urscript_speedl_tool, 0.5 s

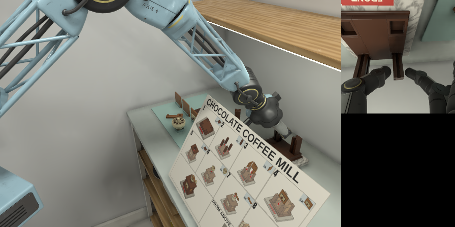R 326 551 753, 55 77 32, -37 -12 92, 29, tips 0 -27 176, 30 116 164, 0 25 178, -30 116 164. Base. Camera 1438, -4 52 85, 100 8 0

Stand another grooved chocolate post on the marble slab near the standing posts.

speedl(in_tool([-0.019, 0.003, -0.023, 0.00, 0.00, 0.00]), a=5)
rq_move(206)
set_thumb([0.000, 0.000, 0.000])
set_index([0.000, 0.007, -0.005])
set_middle([0.000, 0.000, 0.000])
set_ring([0.000, 0.007, -0.005])
set_base([0.000, 0.000, 0.000])
